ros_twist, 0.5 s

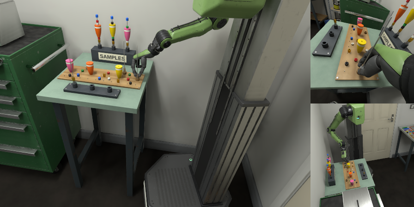R 292 -277 36, 14 28 -95, 82 -58 -4, 6, tips 15 36 125, 24 57 126, 6 58 125, -10 40 64. Base. Camera 360 676 548, -14 -80 -59, -99 13 7

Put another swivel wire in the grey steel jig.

twist: {linear: {x: 0.147, y: 0.053, z: 0.080}, angular: {x: -0.06, y: 0.06, z: -0.10}}
gripper: {position: 0.004}
thumb: {thumb_x: 0.000, thumb_y: 0.000, thumb_z: 0.000}
index: {index_x: 0.000, index_y: 0.000, index_z: 0.000}
middle: {middle_x: 0.000, middle_y: 0.000, middle_z: 0.000}
ring: {ring_x: 0.000, ring_y: 0.000, ring_z: 0.000}
cmd_vel: {linear: {x: 0.000, y: 0.000}, angular: {z: 0.000}}
